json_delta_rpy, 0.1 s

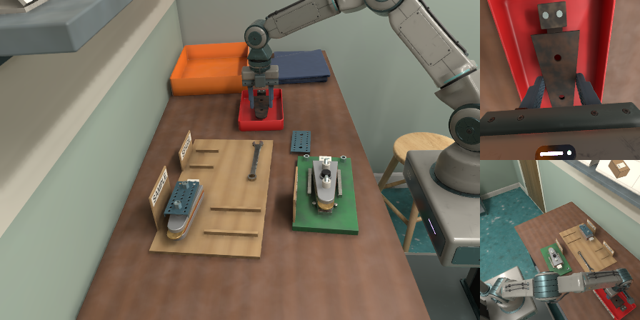R 587 -300 41, 0 0 -100, -100 -3 0, 49. Base. Camera 525 822 617, 11 -81 -58, -99 -8 -7

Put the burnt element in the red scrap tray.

{"arm": {"position": {"x": 0.2, "y": 0.1, "z": -6.3}, "grip": 0.42}}
